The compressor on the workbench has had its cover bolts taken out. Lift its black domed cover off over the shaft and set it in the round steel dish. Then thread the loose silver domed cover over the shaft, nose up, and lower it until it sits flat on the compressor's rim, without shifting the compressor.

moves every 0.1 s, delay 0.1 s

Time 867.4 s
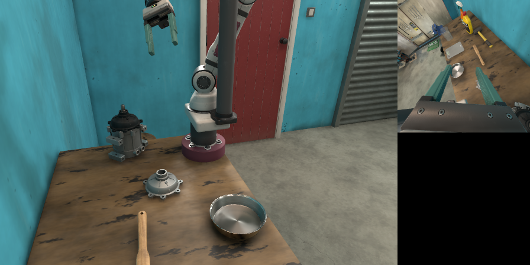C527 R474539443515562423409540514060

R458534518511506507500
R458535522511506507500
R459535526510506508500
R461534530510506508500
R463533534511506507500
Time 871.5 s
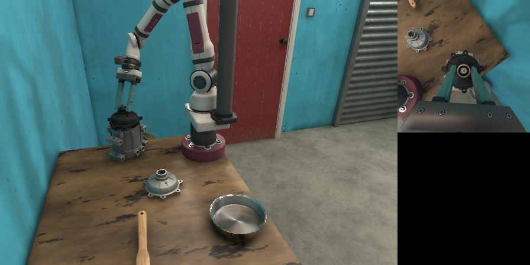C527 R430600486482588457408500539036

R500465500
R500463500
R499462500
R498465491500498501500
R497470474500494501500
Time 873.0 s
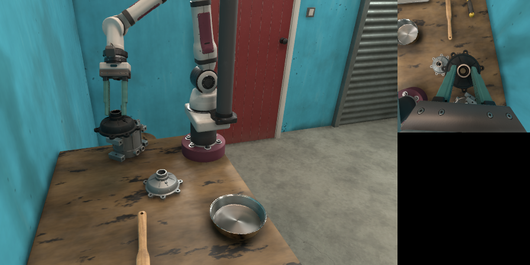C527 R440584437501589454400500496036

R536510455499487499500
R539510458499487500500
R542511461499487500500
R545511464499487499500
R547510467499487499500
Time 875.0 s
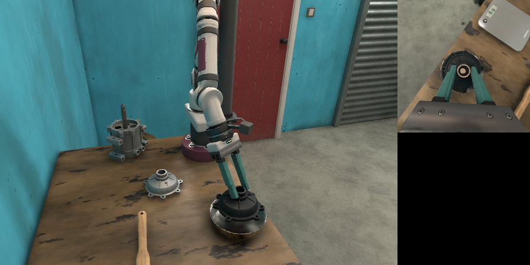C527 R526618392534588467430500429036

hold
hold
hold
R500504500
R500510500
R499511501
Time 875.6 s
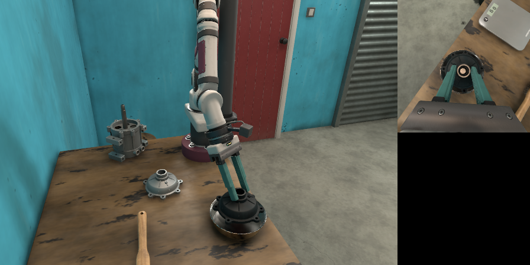C527 R526620392534588467430500429036

R499509501
R499508501
R500506501
R500505501
R500504500
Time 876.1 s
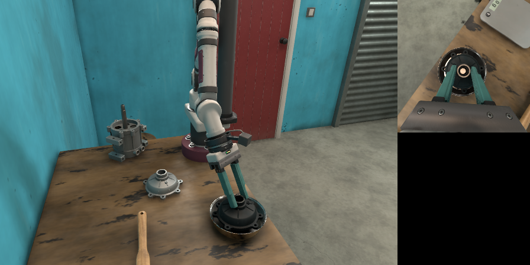C527 R526626392534588467430500429036

hold
hold
hold
R500501499500500500524
hold
hold
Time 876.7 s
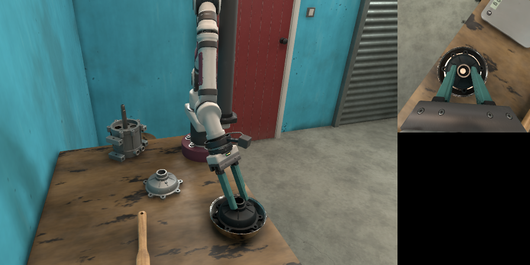C527 R526627392534588467430500429036

hold
hold
hold
R500494501
R500484501
R492477502
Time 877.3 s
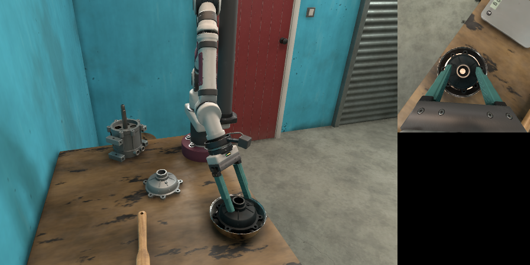C527 R526626392534588467430500429060

R479474504500499500500
R465479509501498501500
R456487514501498501500
R452495518501498501500
R451499521501498501500
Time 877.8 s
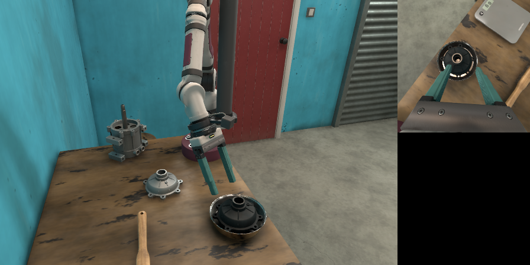C527 R513615396534588468431500427060

R453501525501498501500
R455501528501498502500
R457501531501497502500
R459502534
R462503537501498502500
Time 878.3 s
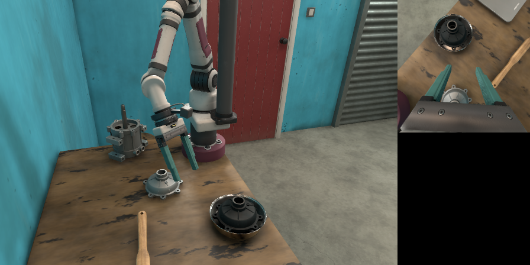C527 R489614409535589470434500425060

R465504540502497502500
R471509538
R478516533502498501500
R486519523
R493518512501499501500
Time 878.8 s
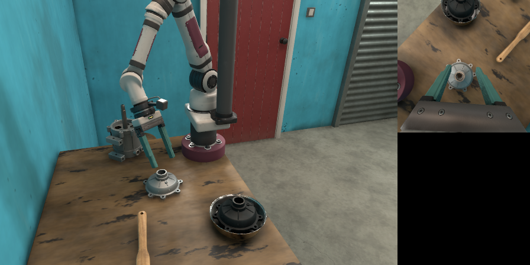C527 R473618428535589472437500422060

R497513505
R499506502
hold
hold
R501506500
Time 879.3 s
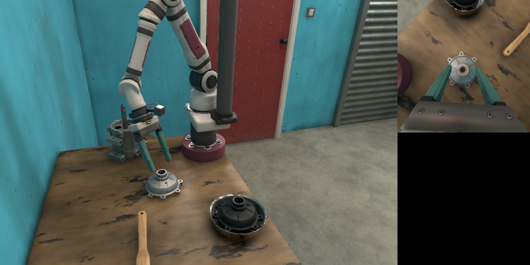C527 R471623431535590473438500422060

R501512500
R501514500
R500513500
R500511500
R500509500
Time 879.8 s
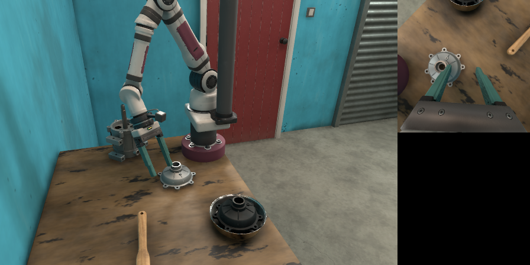C527 R471629431535590473438500422060

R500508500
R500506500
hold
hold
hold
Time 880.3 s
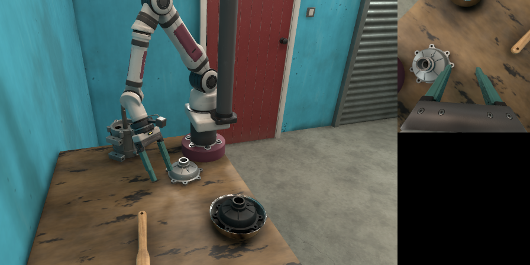C527 R471632431534590473438500422060

R501498501500497500500
R502496503500495500500
R503495503500493500500
R505494504500491499500
R506492505500489499500
R507490507499488499500
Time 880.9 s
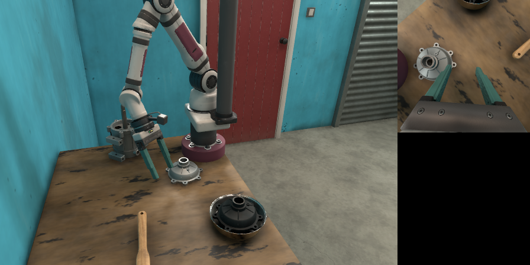C527 R473630433537590476446500416060

R508490508499485499500
R509490509500483498500
R510491510500481498500
R511492511500481499500
R511494511500481499500
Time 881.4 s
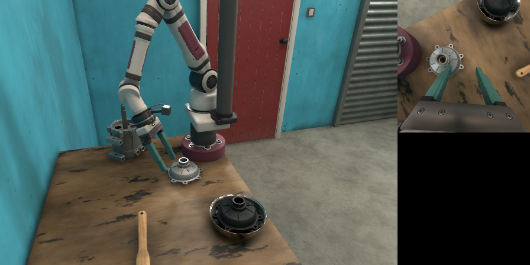C527 R476625437544589485468500405060

R511496511500482499500
R510499511500484499500
R509500510501485500500
R508500509501486500500
R507500509500486500500
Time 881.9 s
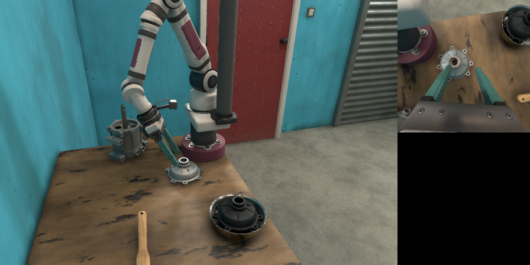C527 R482623443547588501502500400060

R507501508500488500500
R506502508500489500500
R506502507500489500500
R505503507500489499500
R504504506500491499500
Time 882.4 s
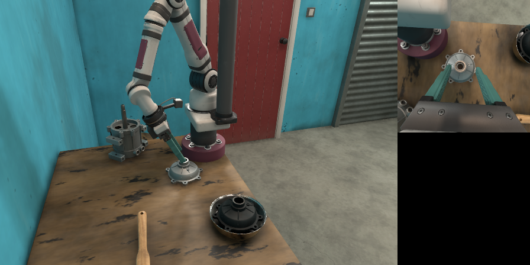C527 R486624447545589511525500403060

R504505505500492500500
R503508504501492500500
R502511504500493500500
R501512502500496500500
R500512501500498501500
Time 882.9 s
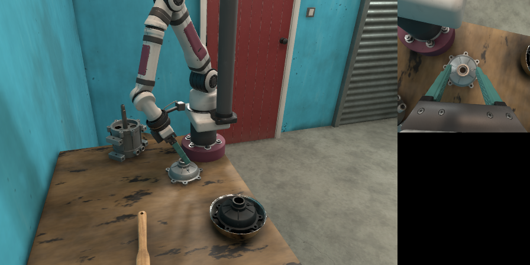C527 R488627450544588518538500408060

R500510500500498500500
R500507500
R500504500
hold
hold
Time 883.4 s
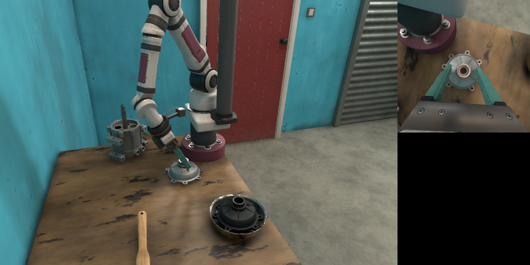C527 R488632450543588520542500409060

hold
R500500500500500500460
R500500500500500500460
R500500500500500500460
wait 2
R500500500500500500460
R500500500500500500468
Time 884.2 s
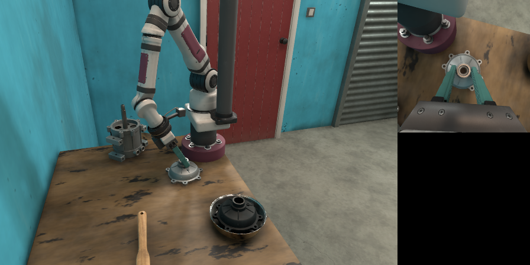C527 R488632450543588520542500409032

hold
R500495500
R500488499
R497480496500504500500
R493474491500510500500
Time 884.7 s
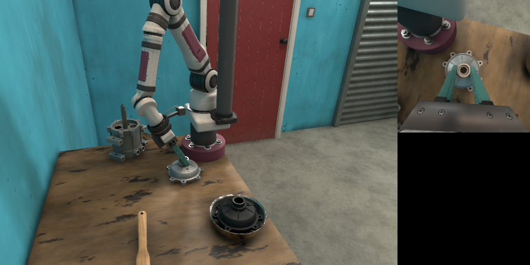C527 R488630450543588520542500409031

R489474487500515500500
R486478485500517500500
R485481484500519500500
R485482485500519500500
R485482487500519500500
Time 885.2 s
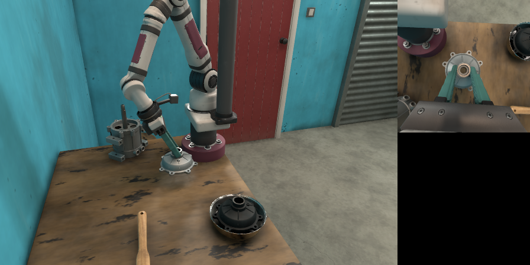C527 R482618443546588508517500401031

R484481489500519500500
R484481492500519500500
R484480495500519500500
R485479497500519500500
R485478498500519500500
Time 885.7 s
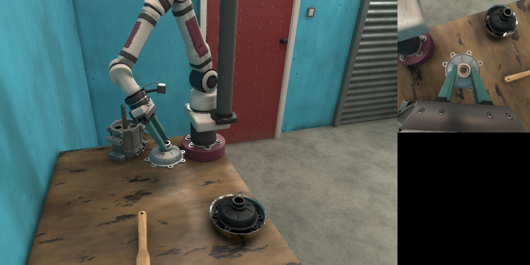C527 R475610439546588493485500401031

R485478500500519500500
R485477502500519500500
R485477504500519500500
R485477505500519500500
R486476506500519499500
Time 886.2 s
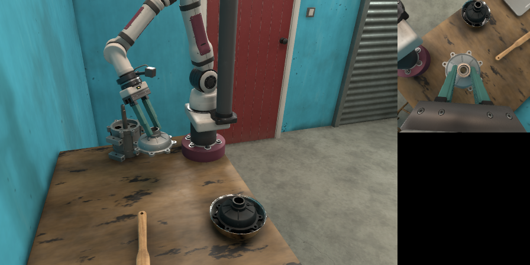C527 R466597439540588476449500414031

R486476506500519500500
R485477507500519500500
R485478508500519500500
R484480510500519500500
R483482512500519500500
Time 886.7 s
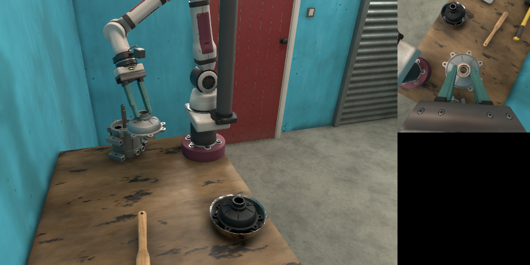C527 R458585442529588463422500438031

R482484514500519500500
R480486516500519500500
R479489519500519500500
R479492522500519500500
R479494525500519500500
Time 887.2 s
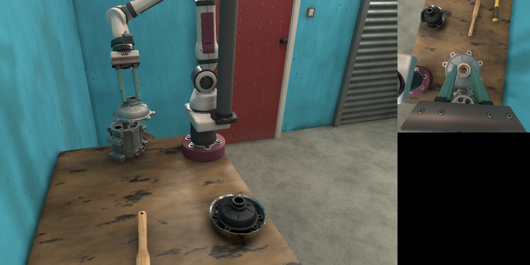C527 R448578450515588455405500469031

R479497528500519500500
R479499531501519500500
R480499534501519500500
R482499535500519500500
R485500536500518501500
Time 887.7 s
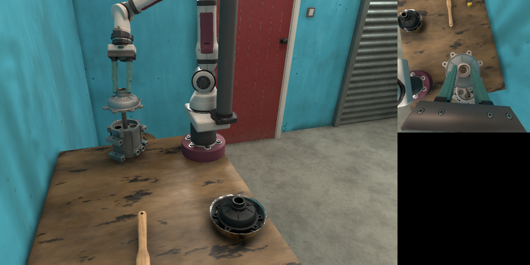C527 R437576466499588453400500504031

R487502534501517500500
R490503530501515500500
R493505525501512500500
R496507520501509500500
R497508513500506500500
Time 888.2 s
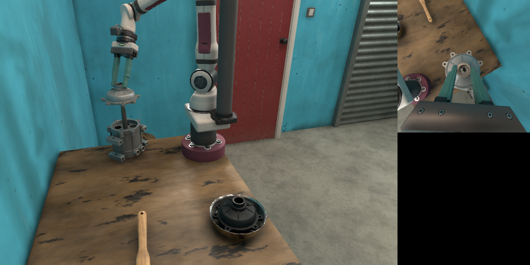C527 R431578482485588455405500532031

R498508508500504500500
R500506504
hold
R500500500
hold
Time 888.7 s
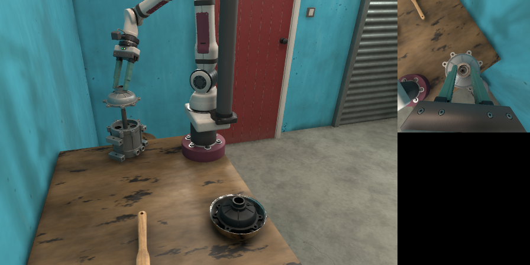C527 R430581486482588457408500538031

hold
R500504501499500501500
R501509502498500501500
R501512503497500501500
R501511503497500501500
R501508502498500501500
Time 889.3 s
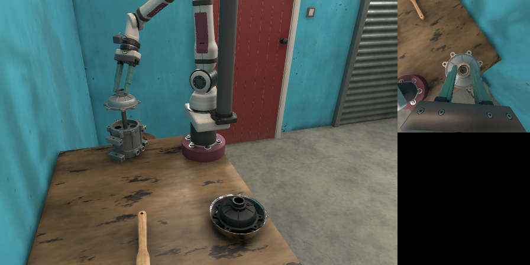C527 R430585486481587454408499538031

R500505501
R499502499
R499500497
R501500497502500499500
R502501499503500499500
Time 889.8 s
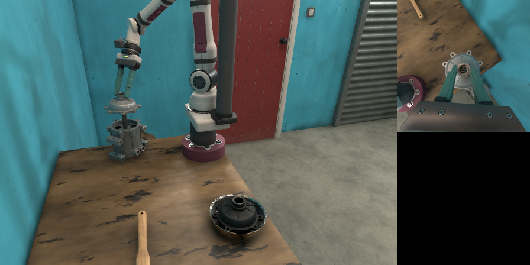C527 R430588487480586453408499538031

R501503500503500499500
R499505500
R499503500
hold
hold
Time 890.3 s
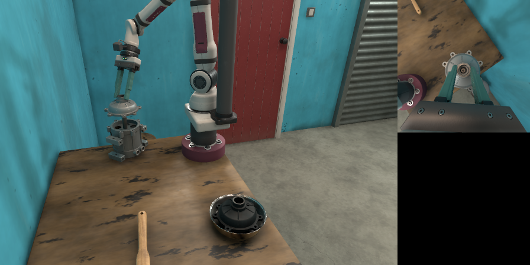C527 R430590486481588457408499538031

hold
R500504500
R500510500499500500500
R500515500
R500517501
R500516501
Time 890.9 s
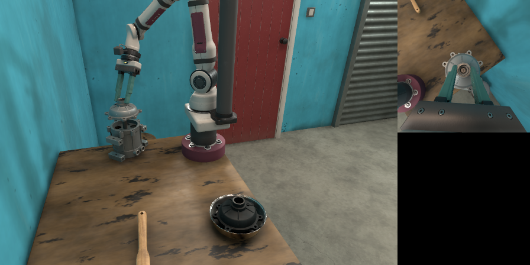C527 R430594486481588456408500538031

R500513501
R500511500
R500509500
R500506500
R500505501
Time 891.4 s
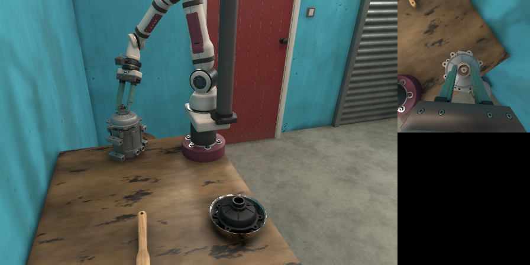C527 R430602486481588456408500538031

R500504500
R500503500
hold
hold
R500501500500500500529
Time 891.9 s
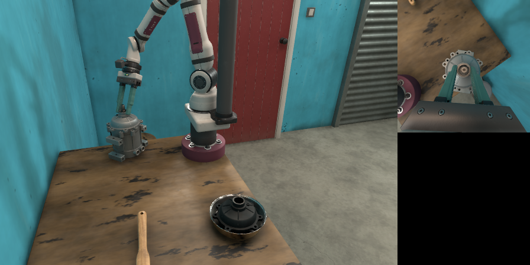C527 R430604486482588456408500538031

hold
hold
hold
hold
hold
R500497500
